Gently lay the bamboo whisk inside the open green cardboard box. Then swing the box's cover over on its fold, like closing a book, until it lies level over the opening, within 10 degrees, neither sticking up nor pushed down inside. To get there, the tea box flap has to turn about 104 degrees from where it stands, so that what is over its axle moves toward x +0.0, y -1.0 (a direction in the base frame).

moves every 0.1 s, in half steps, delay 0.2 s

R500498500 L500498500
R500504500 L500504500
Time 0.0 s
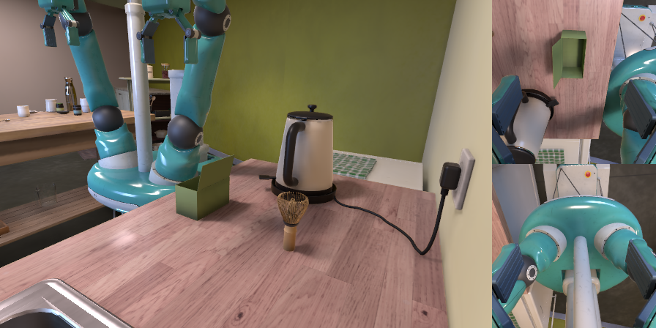C517 R384487445500600500415500552096e363463505 L466497389500600500415500553096e478465455

R500518500e499518502 L502516501e502518501
R502532501e500536500 L502532501e500536500
R502542501e499544502 L500542500e500544500
R500542500e499542502 L500542500e502542501
R499534502e501542498 L500536503e500542500
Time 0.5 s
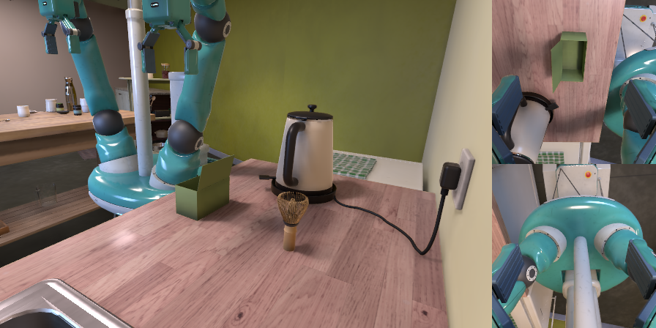C517 R384493445500600500415500553096e363467505 L466503389500600500415500553096e478469455

R500520500e502532497 L500520503e500532497
R502506501 L500504500
hold
hold
hold
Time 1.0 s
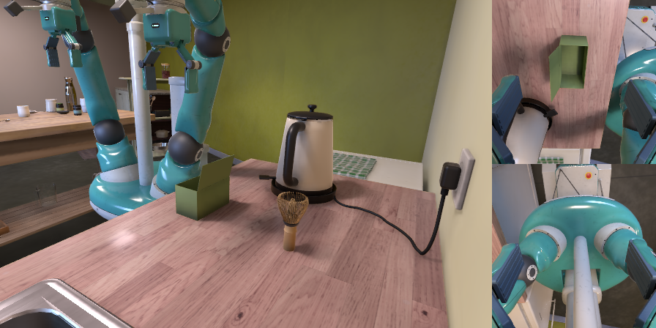C517 R384500445500600500415500552096e363475505 L466509389500600500415500553096e478478454

hold
R500498500 L512512491505502494500
L524528481511506488493
L537546468518510483500
L547560458522512477488
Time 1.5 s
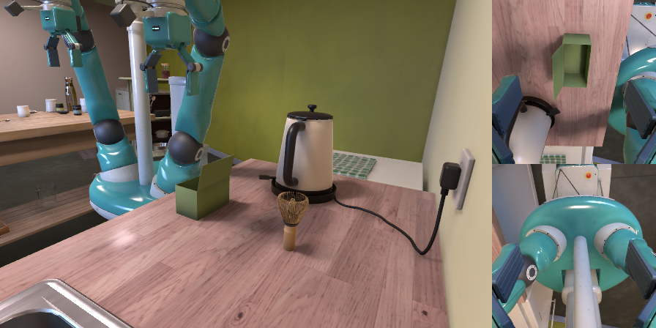C517 R384500445500600500415500553096e363475505 L468513387504600504416501554096e477478451

L551566456523512472500
L554566455523514472490
L555564456523514472500
L554564458523514472495
L553566460525514474500
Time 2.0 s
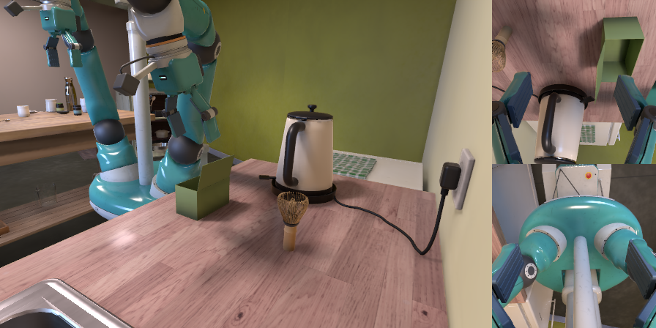C517 R384500445500600500415500553096e363475505 L481529376526594522423506564079e473483436

L552564461523514472495
L552562464523514472500
L550560467523514472495
L547560470523514472500
L545556474523514472495
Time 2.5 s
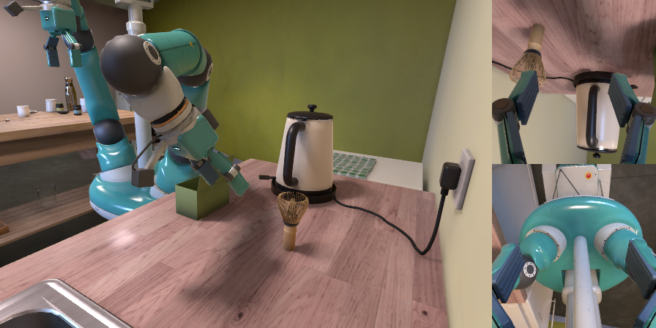C517 R384500445500600500415500553096e363475505 L495547366552577538434507575068e471496417

L543552482523514472500
L540550487522514474495
L536546492524514475500
L532542497524514475497
L524532501518512479500
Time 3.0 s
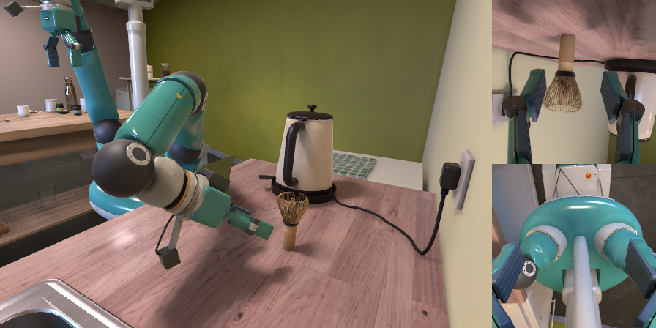C517 R384500445500600500415500553096e363475505 L507563360573551545445504584055e470511404

L516520505512508484500
L509508504506504492500
hold
hold
hold
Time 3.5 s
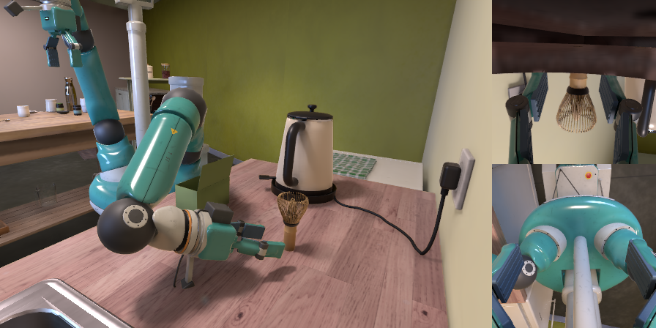C517 R384500445500600500415500553096e363475505 L512570360583534545452500588052e470519399

hold
hold
L499496502
hold
hold
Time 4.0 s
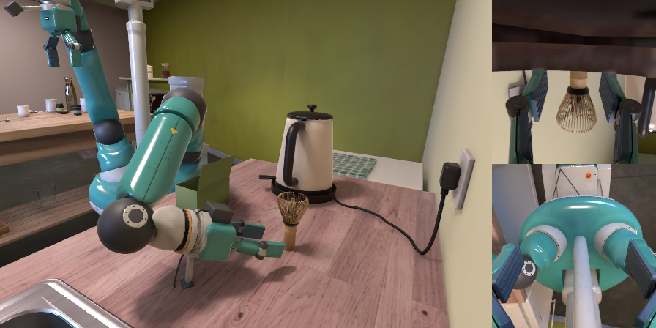C517 R384500445500600500415500553096e363475505 L512569360583534545452500588052e470519399

L502496501
hold
L503498502500500500497
L513502510
L524506518
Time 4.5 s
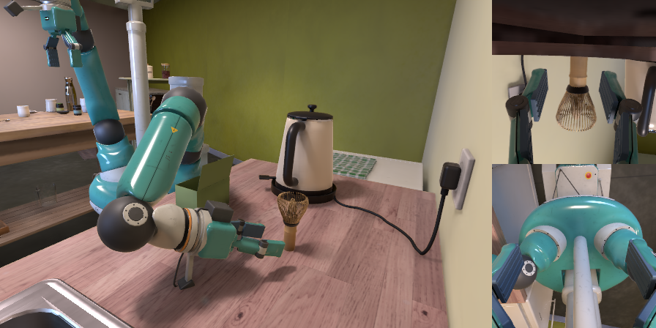C517 R384500445500600500415500553096e363475505 L512569361583534545452500588052e470519400

L535508526500500500492
L540508530500500500493
L534508525
L524506515
L511502506
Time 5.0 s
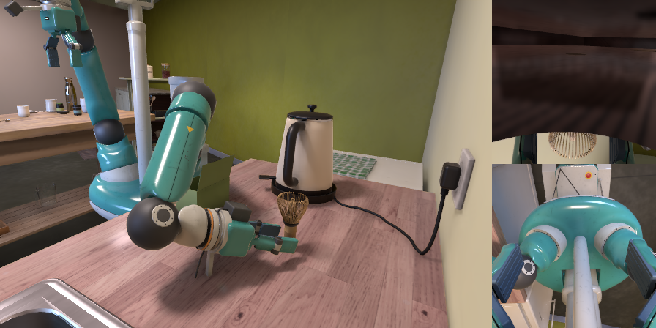C517 R384500445500600500415500553096e363475505 L520572366583534545452500588042e474516402

L503500502
hold
L500498500500500500477
hold
hold
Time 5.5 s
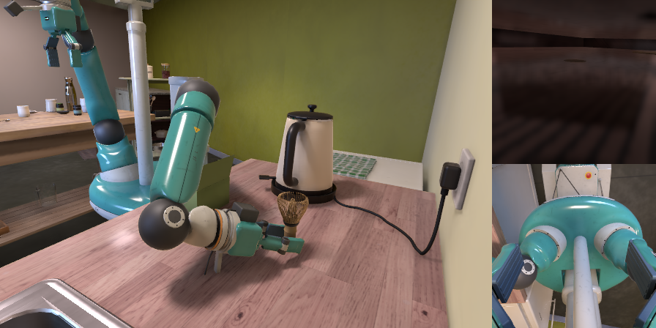C517 R384500445500600500415500553096e363475505 L522572368583534545452500588042e476515403

hold
L502498501
hold
hold
L499498502499500502496
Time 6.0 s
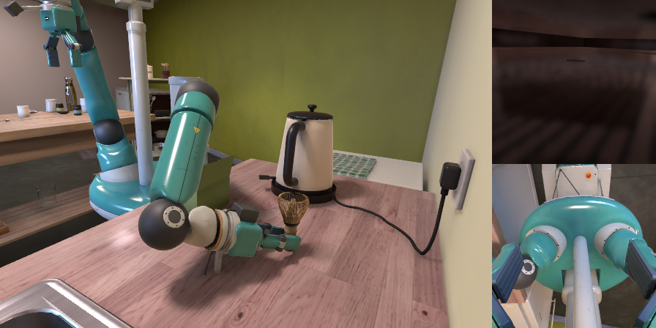C517 R384500445500600500415500553096e363475505 L522572368583534545453500588022e476515403

hold
L500498500500500500500
hold
L502498501
hold
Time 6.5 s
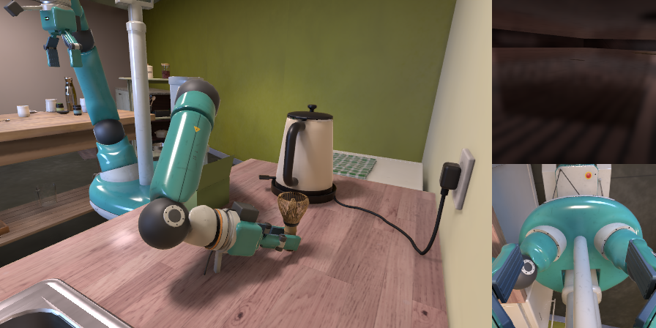C517 R384500445500600500415500553096e363475505 L522572368583534545452500588022e476515403

hold
hold
L498482503496498505500
L494462505489496512500
L486440512484494518500
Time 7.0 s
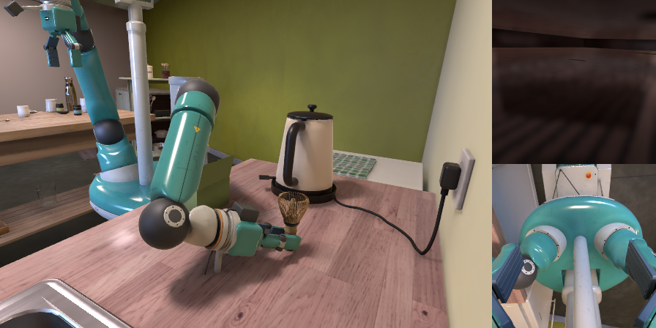C517 R384500445500600500415500553096e363475505 L522572368583534545452500588022e476515403

L478428519480492523500
L473426522476492525500
L468430526476492525500
L464434531478490526500
L460440533478490526500
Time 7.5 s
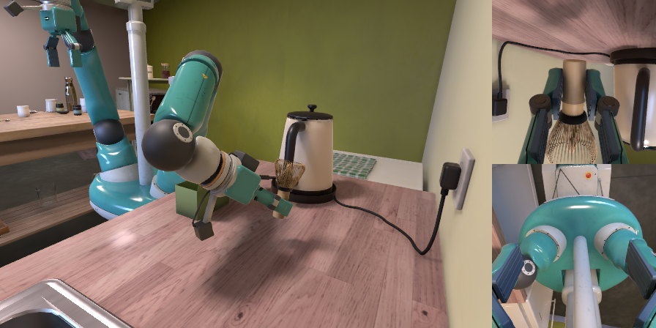C517 R384500445500600500415500553096e363475505 L517555372571557541447506584022e477500415

L456448535478490526500
L452452537478490526500
L451458538478490526500
L451464538476490525500
L450472540476490525500
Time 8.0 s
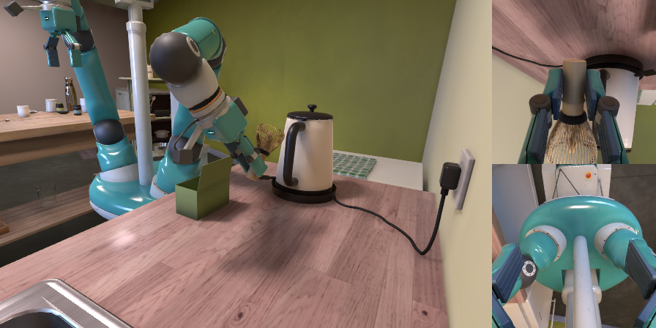C517 R384500445500600500415500553096e363475505 L505541381551580531438510577022e477486433

L450478540477492528500
L451484538477492528500
L452488537478490526500
L454496535478490526500
L455502534477492528500
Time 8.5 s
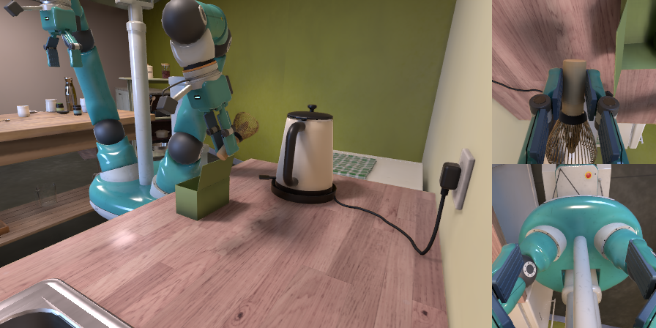C517 R384500445500600500415500553096e363475505 L491535392527595513429511569022e479478454

L459508532477492528500
L463516530478490526500
L469524524476490525500
L473530520478492526500
L478536516478494526500
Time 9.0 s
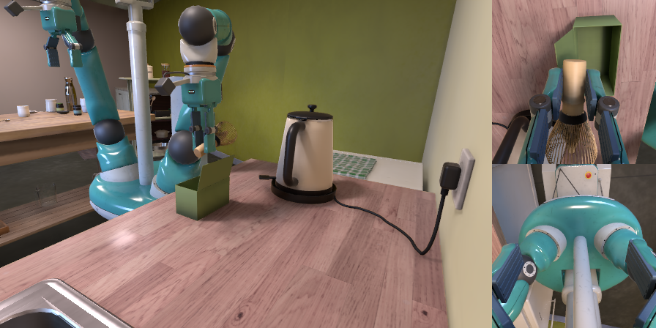C517 R384500445500600500415500553096e363475505 L479538401503600493421507561022e480476475

L483538510478492523500
L491532506483494520500
L496524502488496513500
L500512500
L502502501499500502500
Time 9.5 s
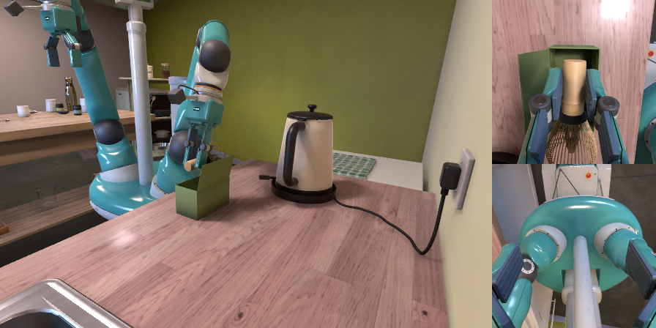C517 R384500445500600500415500553096e363475505 L474548404483595473416500555022e474476488

hold
L500498500
L500502500
L501516498
L501532498
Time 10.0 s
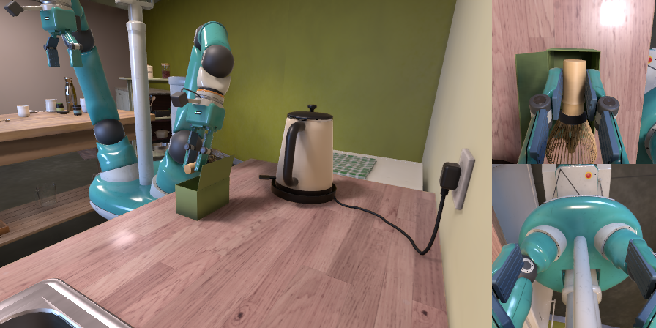C517 R384500445500600500415500553096e363475505 L474549404481594471416500554022e472476488

L500540500
L500544500
L500542500497498500500
L500538500496500502500
L497524500490500507500
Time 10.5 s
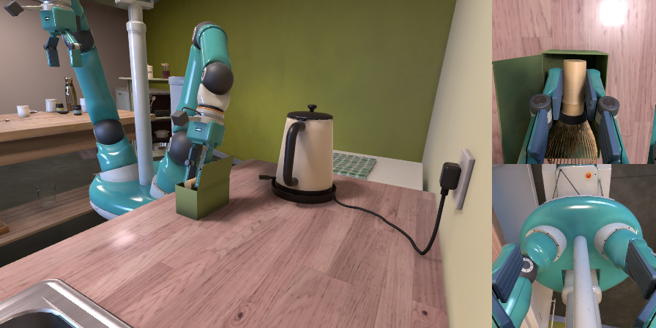C517 R384500445500600500415500553096e363475505 L474559403481594471416500554022e471475484

L498510499483500512500
L498500499478500513500
L498498499478500513500
L500498500483500510500
L502498501487500508510
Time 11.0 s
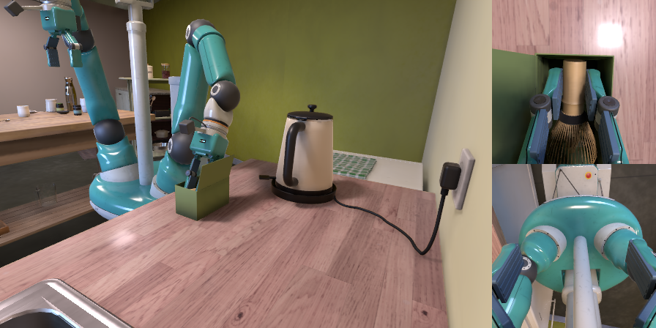C517 R384500445500600500415500553096e363475505 L474564403473587458416500554022e467474482

L501496498494500505503
hold
L500498500
hold
hold
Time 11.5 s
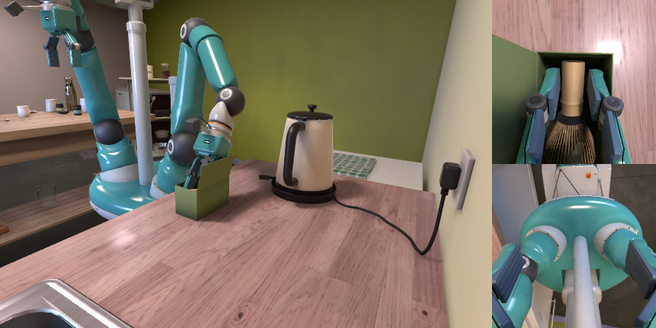C517 R384500445500600500415500553096e363475505 L474564403469582452416500554026e464473481

hold
hold
hold
L500482500
L500464500501500498500
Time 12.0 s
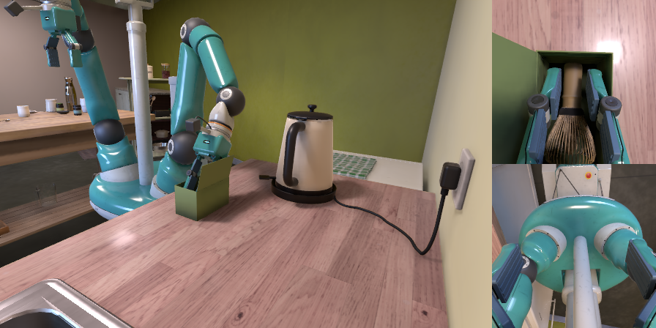C517 R384500445500600500415500553096e363475505 L474564403469582452416500554025e464473481

L500444503506500492500
L502426504512500487483
L508410506520500483500
L524406505524498478475
L556432492524498475500
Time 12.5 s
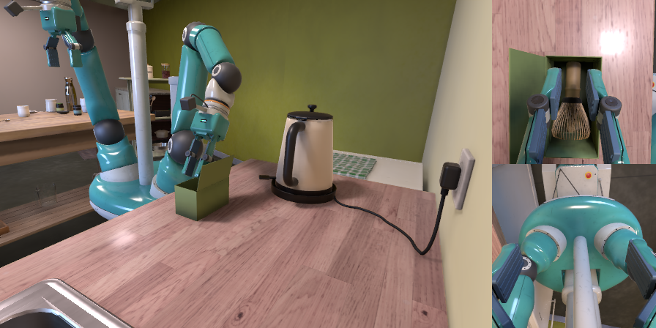C517 R384500445500600500415500553096e363475505 L475548404477589460416502554021e465475492

L583466480523498480500
L584508475520498483500
L568538479516500485500
L537550490511500488500
L510548500508500493500
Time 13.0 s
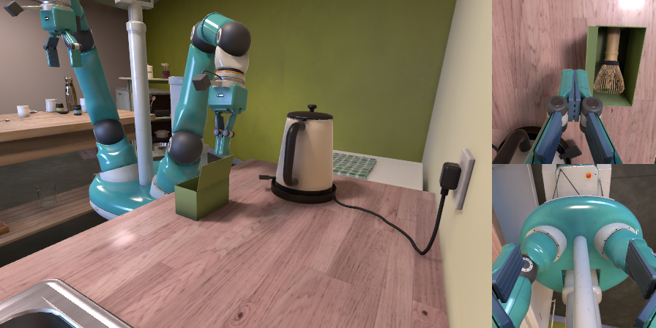C517 R384500445500600500415500553096e363475505 L493542399495597478416508554000e471474479

L498528503502500497500
L499508502
hold
hold
L487496508
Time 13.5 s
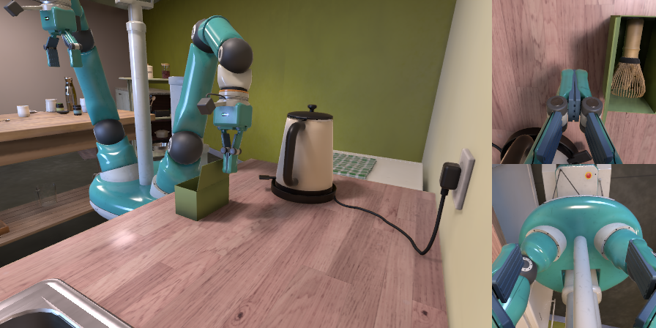C517 R384500445500600500415500553096e363475505 L494549399498598480416509554000e472474477

L474492515500498500500
L466490522
L462490524
L458498526
L457508528
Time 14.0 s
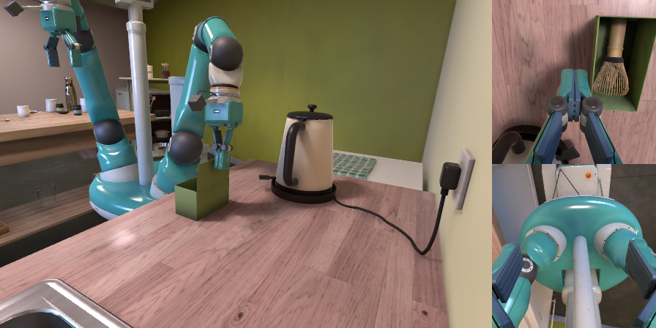C517 R384500445500600500415500553096e363475505 L488547403498598480416509553000e472475482

L461520526
L467528520
L478528513
L487524508
L492520507
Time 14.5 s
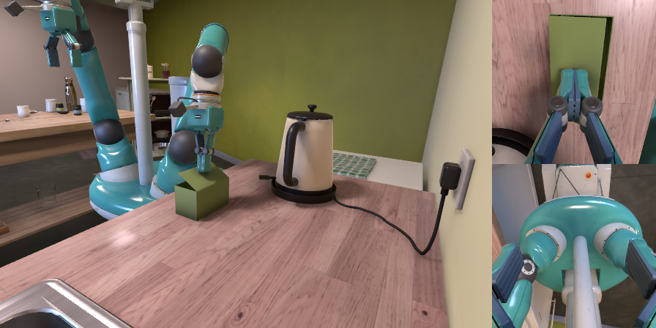C517 R384500445500600500415500553096e363475505 L477553410498598480416509553000e476477490

L496514505
hold
L500500500
hold
hold
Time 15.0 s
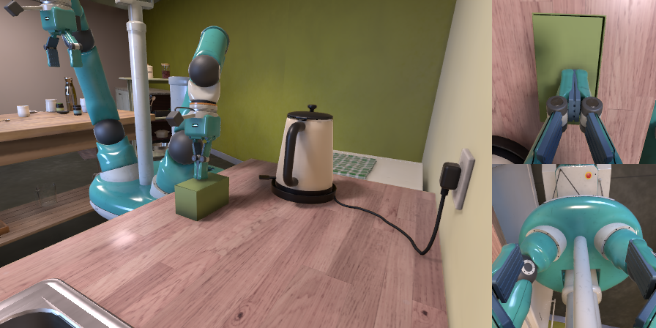C517 R384500445500600500415500553096e363475505 L476557410498598480416509553000e476477490

L500480500
L498458503500498500530
L494438518
L489424534500500500540
L484422548500502500540
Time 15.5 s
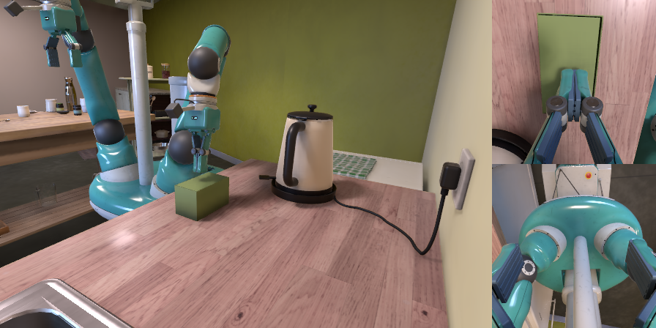C517 R384500445500600500415500553096e363475505 L476551411498598480415509553002e476477492

L481430556502500501540
L485446546502500501540
L490462530502500501540
L494480515503500500536
hold
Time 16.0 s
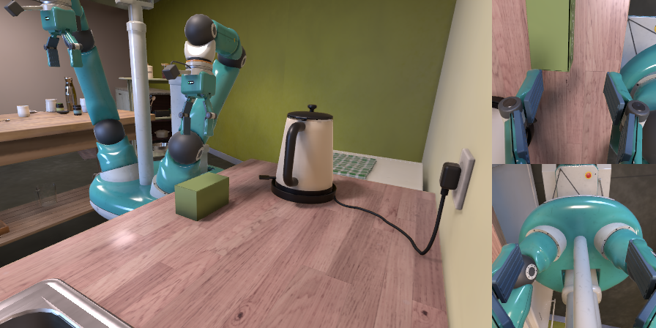C517 R384500445500600500415500553096e363475505 L472533423498598480416509553068e488486504

L499498502500500500500
hold
hold
hold
hold
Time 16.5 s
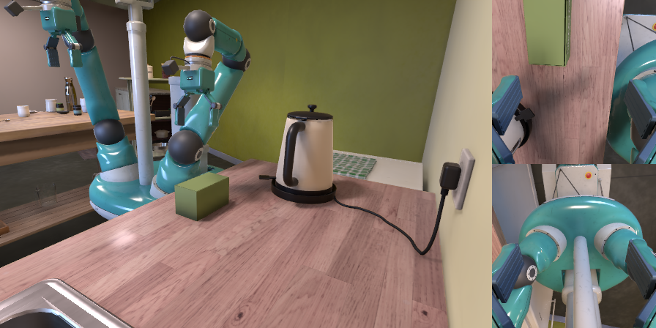C517 R384500445500600500415500552096e363475505 L471532425498598481415509553096e492488504

hold
hold
hold
hold
hold
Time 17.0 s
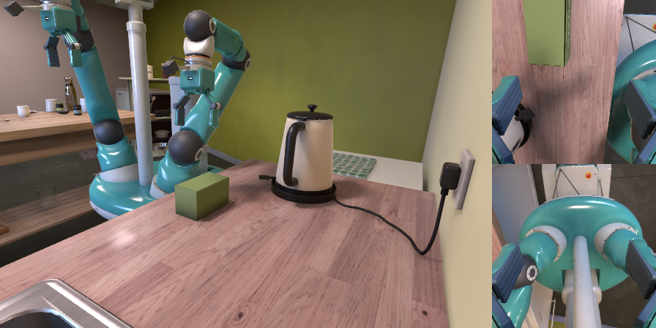C517 R384500445500600500415500553096e363475505 L471532425498598481415509553096e492488504

hold
hold
hold
hold
hold
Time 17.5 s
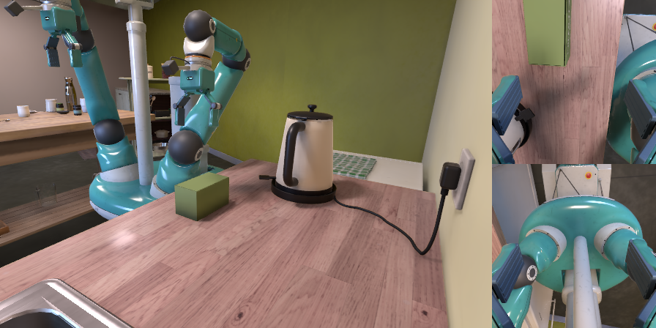C517 R384500445500600500415500553096e363475505 L471532425498598481415509553096e492488504

done
